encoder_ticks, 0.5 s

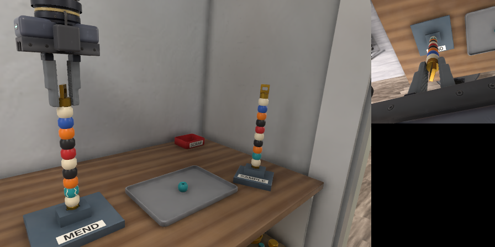R joints -24 37 56 0 86 -166, 548 215 249, 1 1 -100, 17 -99 -1, 21. Torso joints 441. Base. Camera 104 268 314, 80 -55 -24, -56 -83 4
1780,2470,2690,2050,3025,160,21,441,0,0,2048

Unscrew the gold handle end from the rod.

1780,2471,2688,2050,3027,198,31,441,0,0,2048
